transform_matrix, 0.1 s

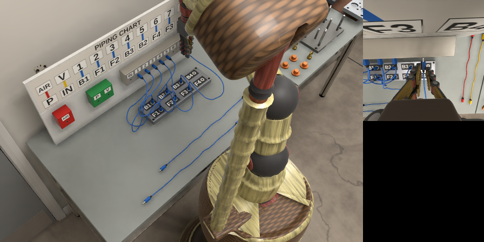R 686 -120 162, 0 0 -100, 24 -97 0, 12. Base. Camera -272 497 1287, 48 -30 -83, -50 -86 2
matrix: 0.970 0.244 -0.002 0.686 0.244 -0.970 -0.005 -0.120 -0.003 0.004 -1.000 0.162; gripper: 0.012
base: 0.000 0.000 0.000

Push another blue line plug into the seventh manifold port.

matrix: 0.971 0.238 -0.001 0.695 0.238 -0.971 -0.005 -0.118 -0.002 0.004 -1.000 0.163; gripper: 0.000
